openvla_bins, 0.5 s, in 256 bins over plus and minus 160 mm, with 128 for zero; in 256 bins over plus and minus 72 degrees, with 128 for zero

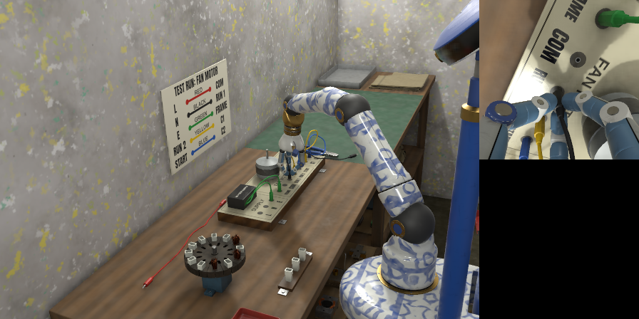R 178 41 1830, -2 89 45, -89 -22 40, 7, tips 0 -11 146, 10 6 146, -10 6 146. Base. Camera 866, -6 -91 -41

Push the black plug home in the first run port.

129 137 132 127 127 128 0 128 128 128 127 128 128 128 128 128 128 128 128
